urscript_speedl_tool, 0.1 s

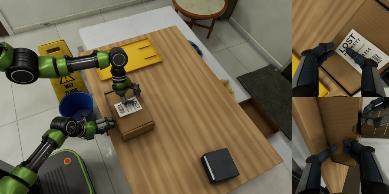R -124 899 405, 84 38 39, 34 -93 16, 13, tips 0 -16 145, 12 15 146, -12 15 147. L -25 843 525, 43 90 3, -46 25 -85, 28, tips 0 22 145, 12 -23 147, -12 -23 147. Base. Camera 1775, 3 85 53, 100 -4 0

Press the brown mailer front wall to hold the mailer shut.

speedl(in_tool([0.000, 0.000, 0.000, 0.00, 0.00, 0.00]), a=5) # right
rq_move(227) # right
set_thumb([0.000, 0.000, 0.000]) # right
set_index([0.000, 0.000, 0.000]) # right
set_middle([0.000, 0.000, 0.000]) # right
speedl(in_tool([-0.038, 0.092, -0.039, 0.00, 0.00, 0.00]), a=5) # left
rq_move(173) # left
set_thumb([0.000, 0.000, 0.000]) # left
set_index([0.000, 0.000, 0.000]) # left
set_middle([0.000, 0.000, 0.000]) # left
set_base([0.000, 0.000, 0.00])
